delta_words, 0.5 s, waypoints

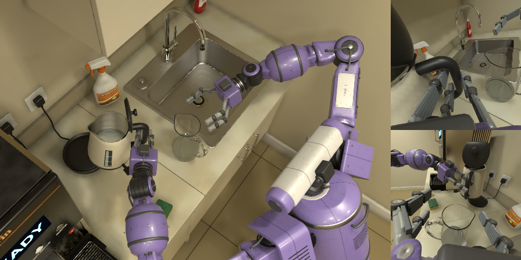R 86 1167 732, -79 26 -55, -54 12 83, 118. L -101 1207 659, -4 33 94, 100 8 1, 24. Camera 2339, 6 87 49, 100 -7 0

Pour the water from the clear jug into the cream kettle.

R right 21 down 34 away 36 tipaway 2 ccw 19 tipleft 4 open 10 L left 72 up 26 away 47 ccw 17 tipleft 3 close 24
